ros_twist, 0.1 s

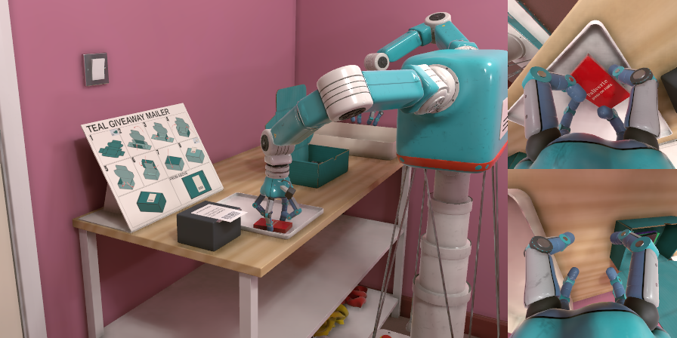R 372 -258 163, 6 27 -96, 73 65 23, 70, tips 0 -41 123, 41 0 123, 0 42 123, -41 0 123. L 335 468 17, 0 1 -100, -9 100 1, 64, tips 0 39 123, 19 0 91, 0 -39 123, -20 0 91. Base. Camera -304 1642 535, 50 -82 -27, -86 -52 0

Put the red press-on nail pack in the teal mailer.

right_twist: {linear: {x: 0.000, y: 0.000, z: 0.000}, angular: {x: 0.00, y: 0.00, z: 0.00}}
right_gripper: {position: 0.070}
right_thumb: {thumb_x: 0.000, thumb_y: 0.000, thumb_z: 0.000}
right_index: {index_x: 0.000, index_y: 0.000, index_z: 0.000}
right_middle: {middle_x: 0.000, middle_y: 0.000, middle_z: 0.000}
right_ring: {ring_x: 0.000, ring_y: 0.000, ring_z: 0.000}
left_twist: {linear: {x: 0.000, y: 0.000, z: 0.000}, angular: {x: 0.00, y: 0.00, z: 0.00}}
left_gripper: {position: 0.035}
left_thumb: {thumb_x: 0.000, thumb_y: 0.000, thumb_z: 0.000}
left_index: {index_x: 0.000, index_y: 0.000, index_z: 0.000}
left_middle: {middle_x: 0.000, middle_y: -0.009, middle_z: 0.011}
left_ring: {ring_x: 0.000, ring_y: 0.000, ring_z: 0.000}
cmd_vel: {linear: {x: 0.000, y: 0.000}, angular: {z: 0.00}}
